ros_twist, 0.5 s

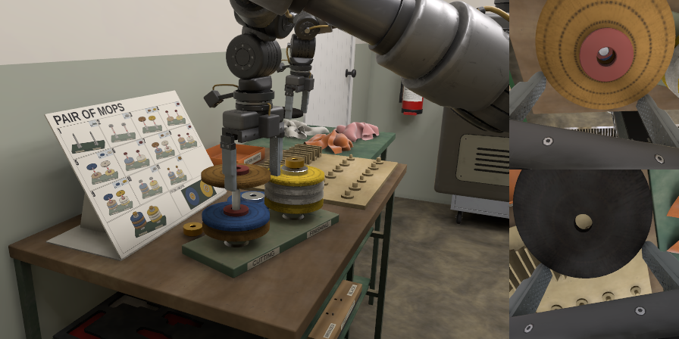R 607 -481 165, 8 -3 -100, -9 -100 3, 107. L 431 207 163, 0 0 -100, -28 -96 0, 107. Camera 93 913 405, 41 -87 -28, -90 -43 0

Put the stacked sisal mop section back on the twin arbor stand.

right_twist: {linear: {x: 0.000, y: 0.000, z: 0.000}, angular: {x: 0.00, y: 0.00, z: 0.00}}
right_gripper: {position: 0.097}
left_twist: {linear: {x: 0.001, y: 0.000, z: -0.032}, angular: {x: 0.00, y: 0.00, z: 0.00}}
left_gripper: {position: 0.098}
